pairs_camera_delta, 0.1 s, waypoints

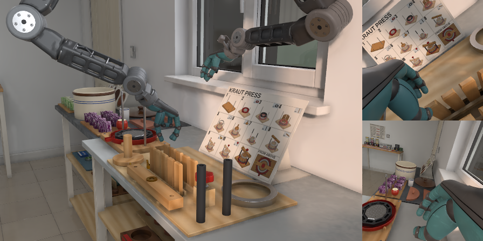R 99 -175 1448, -45 86 25, -28 -40 87, 20, tips 15 29 124, 23 64 125, 6 64 126, -10 40 66. L -47 56 1223, -1 97 24, -88 11 -47, 27, tips 15 -26 124, 23 -69 126, 6 -68 125, -10 -40 66. Base. Camera 466, 0 -97 -22

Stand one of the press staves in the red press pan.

R: position x=-1 y=+1 z=+0 rotation rx=+0.0 ry=+0.1 rz=-0.1 grip=+1 thumb thumb_x=+0 thumb_y=+0 thumb_z=+0 index index_x=+0 index_y=-1 index_z=+0 middle middle_x=+0 middle_y=+0 middle_z=+0 ring ring_x=+0 ring_y=+0 ring_z=+0 | L: position x=-1 y=+8 z=+2 rotation rx=-0.1 ry=-0.2 rz=+0.0 grip=-1 thumb thumb_x=+0 thumb_y=+0 thumb_z=+0 index index_x=+0 index_y=+0 index_z=+0 middle middle_x=+0 middle_y=+0 middle_z=+0 ring ring_x=+0 ring_y=+0 ring_z=-1 | base forward=+0 left=+0 turn_left=+0.0
